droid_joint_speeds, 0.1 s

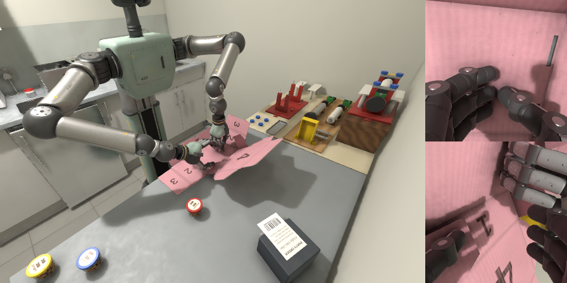R joints 77 51 -104 102 -14 16 39, 562 -46 70, 21 84 -49, -30 54 79, 64, tips 0 -41 144, 23 40 147, 0 40 147, -23 40 147. L joints 100 13 -118 95 -67 7 80, 511 65 20, 0 5 -100, 1 100 5, 2, tips 0 11 145, 23 -9 146, 0 -9 146, -23 -9 146. Torso joints 740. Base. Camera 1010 -503 613, -56 58 -59, 74 68 -4

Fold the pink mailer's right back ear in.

[0.09, 0.25, 0.03, 0.23, -0.09, 0.03, 0.00, 0.48, 0.000, 0.000, 0.000, 0.000, 0.000, 0.000, 0.000, 0.000, 0.000, 0.000, 0.000, 0.000, 0.00, 0.00, 0.00, 0.01, 0.00, 0.00, 0.00, 0.90, 0.000, 0.000, 0.000, 0.000, -0.011, 0.001, 0.000, 0.000, 0.000, 0.000, 0.000, 0.000, -0.001, 0.000, 0.000, 0.00]
